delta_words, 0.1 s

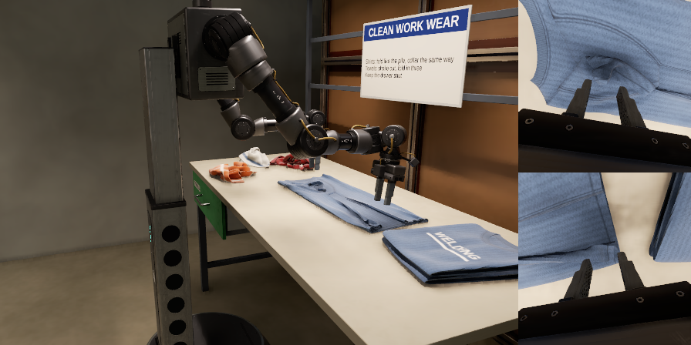R 397 421 1290, -14 99 -6, 36 -1 -93, 40. L 236 418 1761, 0 100 0, 36 0 -93, 40. Base. Camera 1340, 0 24 97, 100 1 0

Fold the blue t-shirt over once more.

R right 27 up 27 away 20 tipaway 3 tipright 8 L left 29 up 22 near 11 tipaway 3 tipright 7
